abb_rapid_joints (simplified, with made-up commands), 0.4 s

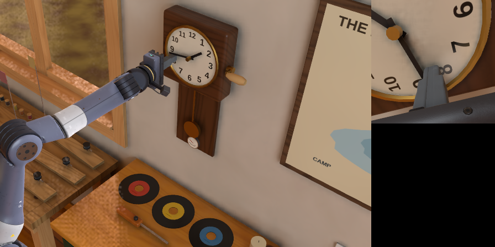R joints 11 26 52 49 18 42, 744 -85 1522, 100 3 -1, -1 0 -100, 0. Torso joints 592. Camera -235 -873 2258, 63 46 -63, 62 -78 5
MoveAbsJ [11.5,26.3,52.1,48.7,17.9,42.5], v10, fine, tool0;
g_MoveTo 0.0;
Set_torso [591.5];

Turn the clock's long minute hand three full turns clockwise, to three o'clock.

MoveAbsJ [15.4,30.8,33.4,38.9,28.1,55.3], v300, fine, tool0;
